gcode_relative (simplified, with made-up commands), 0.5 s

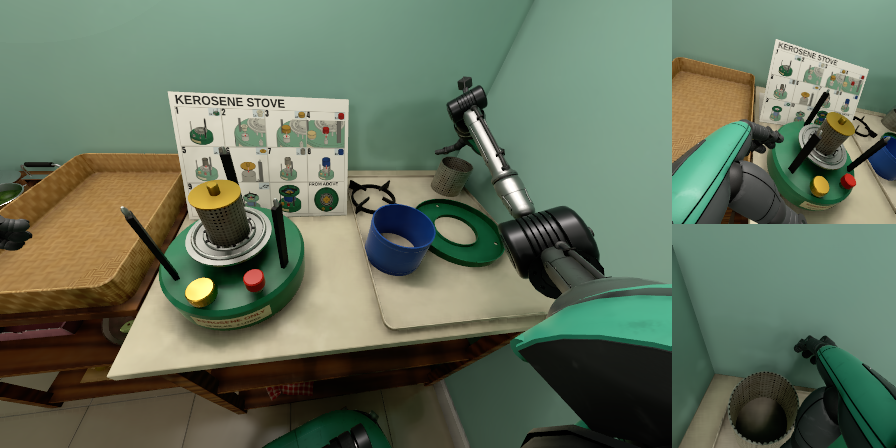R 580 -659 132, 40 -21 -89, -48 -88 0, 96, tips 15 -35 108, 21 128 109, 4 129 109, -13 127 108, -29 121 89. L 399 220 241, -15 -79 -59, -99 11 10, 96, tips 15 12 123, 21 -106 124, 4 -106 125, -13 -107 122, -28 -104 102. Base. Head -23 35. Camera 164 -35 438, 63 -33 -70, -39 -92 8

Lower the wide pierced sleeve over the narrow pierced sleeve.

T1 G91 G1 X14.5 Y-8.1 Z-35.0 A-0.2 B-0.5 C-0.5 S96.0
T1 M100 (thumb) -0.1 3.4 3.0
T1 M100 (index) -0.1 -6.3 4.6
T1 M100 (middle) 0.3 -6.3 5.3
T1 M100 (ring) 0.0 -3.5 3.1
T1 M100 (little) -0.2 -2.4 1.8
